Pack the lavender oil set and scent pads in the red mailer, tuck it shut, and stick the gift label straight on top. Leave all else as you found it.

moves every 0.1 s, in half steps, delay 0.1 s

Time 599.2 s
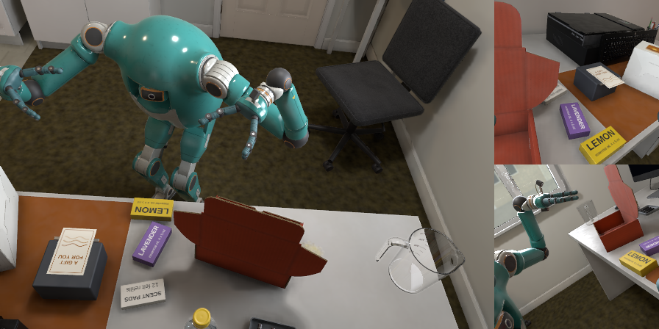C549 R382681461596507471471541413126t500425646i512574647m488574647e334736522 L510673423438529427422488562126t500575645i512426647m488426647e575723481

hold
R500494500 L500494500
R501478502e495476506 L501480502e507478510
R501460502498500501500e494454512 L501462504498500501500e510460517
R501448504e496442512 L501448504e509448516
R501442504498500501500e497438510 L502442503498500501500e510440510
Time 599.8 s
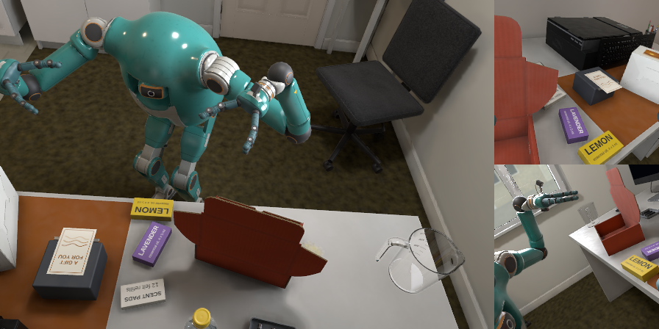C549 R383673462596507471471540413126t500425646i512574647m488574647e333727524 L510665424438528427422489562126t500575645i512426647m488426647e577715483

R501446502e500440510 L501446502e508444511
R500454500e504446512 L501454502e506450513
R500456500500500500500e505446514 L501456502e505454514
R501460502e506448515 L500460500e505456514
R500464500e509450516 L500464500e506456515
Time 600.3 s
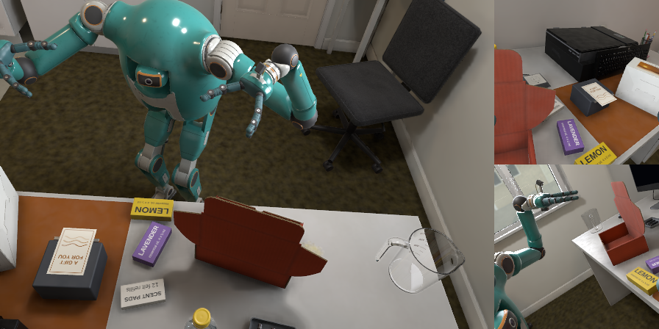C549 R383660462596507471471539412126t500425646i512574647m488574647e334712527 L510652425438527427422489562126t500575645i512426647m488426647e579701486

R500470497e511450519 L499468498e505458518
R498482494502500499500e516454523 L498480494502500499500e505464521
R497502492504500499500e511474519 L497498492503500498500e504480517
R497512495 L498508494
R498510497
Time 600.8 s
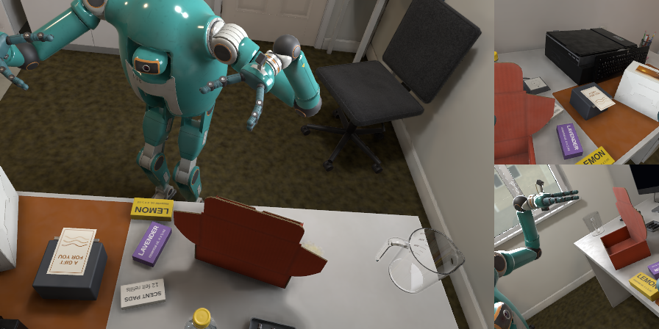C549 R382657461596507472471541413126t500425646i512574647m488574647e337703531 L510649423438529427422488562126t500575645i512426647m488426647e580694490

L500496500
hold
hold
B500502501
B501505504
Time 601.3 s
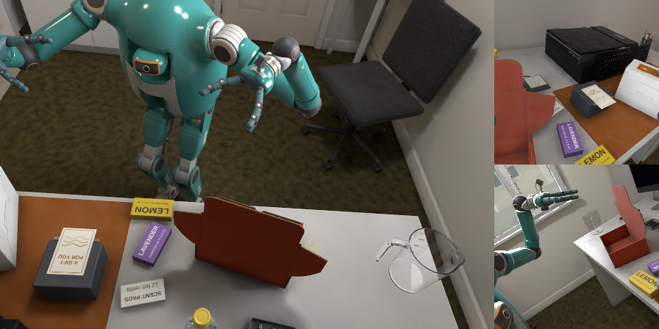C549 R382657461596507472471541413126t500425646i512574647m488574647e337703531 L510648423438529427422489562126t500575645i512426647m488426647e580694490

B503510508
B504515512
B505519515
B505523518
B506527521
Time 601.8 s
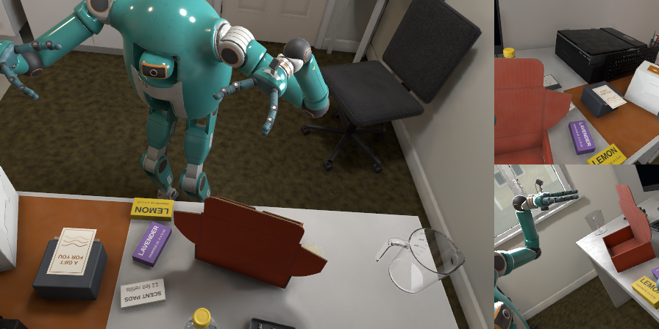C549 R394657453597507476475541412126t500425646i512574647m488574647e345703520 L523648421442529424419489558126t500575645i512426647m488426647e590694491

B507530523
B508532525
L502500499 B508534527
B508536529
B509538529
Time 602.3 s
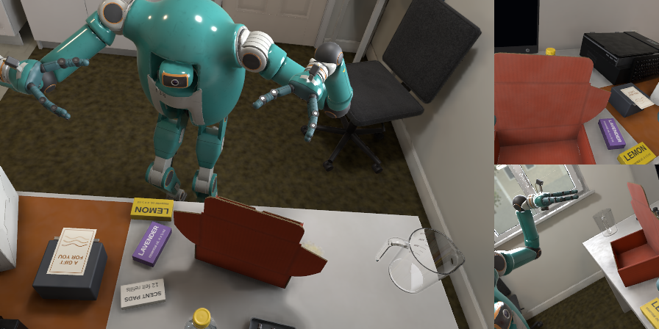C549 R419657436599507486484541410126t500425646i512574647m488574647e363703498 L550648417449529419414489550126t500575645i512426647m488426647e610694493

B509538530
B509538530
B508538529
B508537528
B508535528
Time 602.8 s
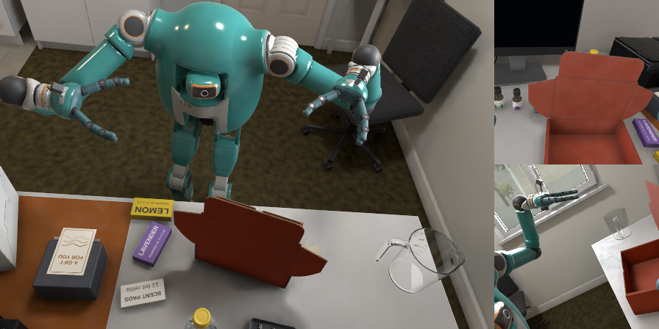C549 R449656421600507497494541409126t500425646i512574647m488574647e387703477 L582648416458529414409488540126t500575645i512426647m488426647e633694499

B508532526
B507529523
B506526521
B505523518
B505520515
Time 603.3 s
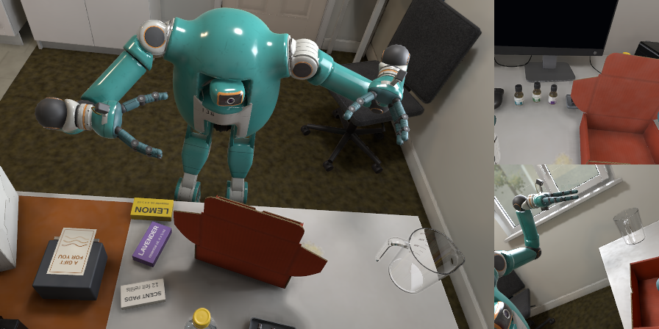C549 R474656412600507505502541409126t500425646i512574647m488574647e407703462 L607648419466529411406488532126t500575645i512426647m488426647e650694505

B504515512
B503511509
B502506505
hold
hold
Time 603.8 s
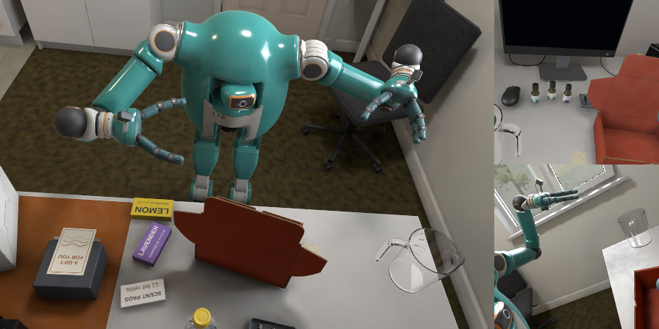C549 R482656409599507508505541409126t500425646i512574647m488574647e414703457 L615648419468529410405488529126t500575645i512426647m488426647e655694507

R500504500517498493500
R504508502536494485500
R507514503558492474500
R504516499575488467500
R499518496582484464500
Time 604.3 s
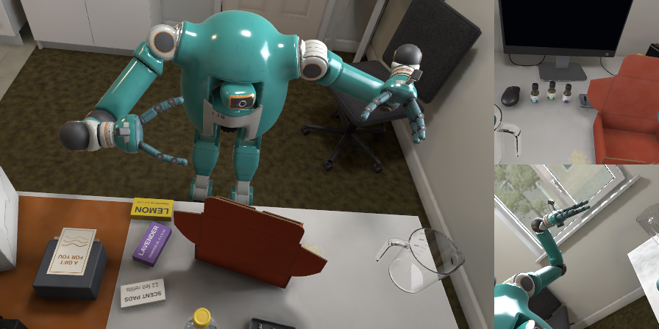C549 R482658409598486513519571432126t500425646i512574647m488574647e417711461 L614648419468529410405488529126t500575645i512426647m488426647e655694507

R493518493586482462500
R488520489586482462500
R484520484584480460500
R479522481584476460500
R474526477583474458500
